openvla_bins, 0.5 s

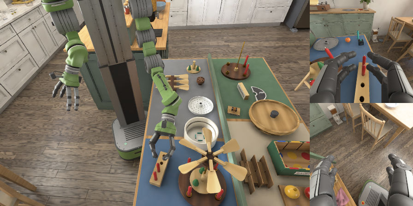R -437 -8 843, -35 90 26, -74 -44 51, 126, tips 18 -74 147, 18 74 147, -18 74 147, -18 -74 147. L 23 225 740, -22 94 -27, -96 -15 25, 25, tips 18 21 147, 18 -20 147, -18 -21 147, -18 21 147. Base. Camera 839, -8 -70 -71

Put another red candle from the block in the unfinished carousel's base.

128 128 128 128 128 128 255 128 128 128 128 128 128 128 128 128 128 128 128 118 139 121 128 131 131 51 128 128 128 128 128 128 128 128 128 128 128 128 128 128 128
